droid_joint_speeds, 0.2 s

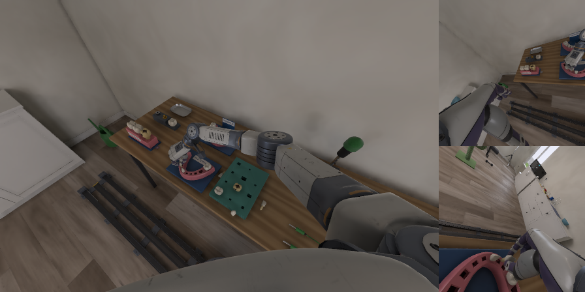R joints 64 4 -87 48 105 -49 -76, 591 93 101, 15 5 -99, -21 98 2, 1, tips 16 36 124, 16 59 125, 7 45 62, -10 43 56, -22 42 51. L joints -26 76 69 123 87 -97 20, 372 457 498, 0 0 -100, -100 0 0, 96, tips 15 12 123, 21 -106 124, 4 -106 125, -13 -107 122, -28 -104 102. Torso joints 797. Base. Head -11 50. Camera 126 -15 744, 64 -12 -76, -19 -98 0

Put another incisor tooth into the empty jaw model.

[-0.06, -0.03, 0.00, -0.06, -0.03, 0.05, -0.07, 0.99, 0.000, 0.000, 0.000, 0.000, 0.000, 0.000, 0.000, 0.000, 0.000, 0.000, 0.000, 0.000, 0.000, 0.000, 0.000, 0.00, 0.00, 0.00, 0.00, 0.00, 0.00, 0.00, 0.00, 0.000, 0.000, 0.000, 0.000, 0.000, 0.000, 0.000, 0.000, 0.000, 0.000, 0.000, 0.000, 0.000, 0.000, 0.000, 0.000, 0.000, 0.000, 0.00, 0.00, 0.00]
